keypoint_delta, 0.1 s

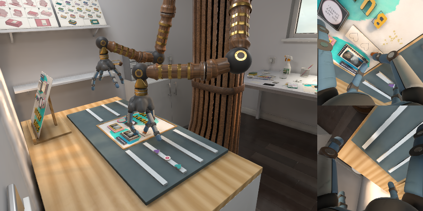R -374 350 1355, 0 100 0, -79 0 -61, 195, tips 0 -110 179, 146 0 158, 0 109 178, -146 0 158. L -111 458 862, -8 100 -6, 80 10 60, 28, tips 0 23 179, 144 0 160, 0 -24 179, -142 0 161. Base. Camera 505, -2 36 93, 100 6 0

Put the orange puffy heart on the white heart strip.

R500500500t500500500i499500500r500500500 L506485489504500503495499496t500503501i502500498m500498500r497500497 B500500500
